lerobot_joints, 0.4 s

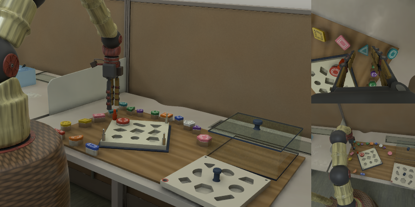R joints -37 41 24 67 0 47 85, 594 426 72, 0 -1 -100, 74 67 0, 52. Torso joints 197. Base. Camera -144 -891 564, 57 76 -31, 81 -58 4
{"j1.pos": -37.2, "j2.pos": 41.3, "j3.pos": 23.8, "j4.pos": 67.4, "j5.pos": -0.5, "j6.pos": 47.3, "j7.pos": 85.2, "grip.pos": 40, "t1.pos": 197.0, "forward.pos": 0.0, "left.pos": 0.0, "turn_left.pos": 0.0}

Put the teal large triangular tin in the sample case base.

{"j1.pos": -37.1, "j2.pos": 41.7, "j3.pos": 24.1, "j4.pos": 67.3, "j5.pos": -0.1, "j6.pos": 46.6, "j7.pos": 84.9, "grip.pos": 40, "t1.pos": 197.0, "forward.pos": 0.2, "left.pos": -0.1, "turn_left.pos": 0.0}
